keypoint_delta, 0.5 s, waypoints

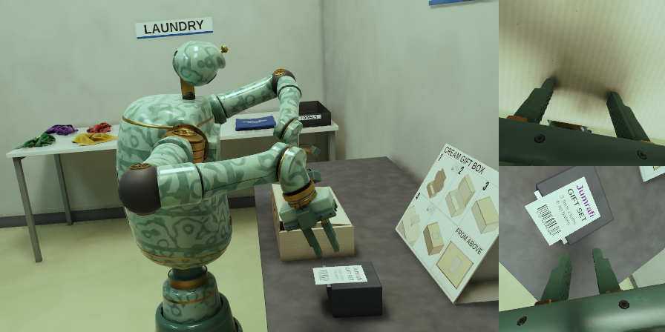R 128 466 954, 36 93 0, 90 -35 -25, 29. L 89 511 1425, -1 100 0, 2 0 -100, 70. Base. Camera 638, -2 27 96, 100 8 0

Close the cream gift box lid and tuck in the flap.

R500500500 L500512500499501504499501495 B500500500
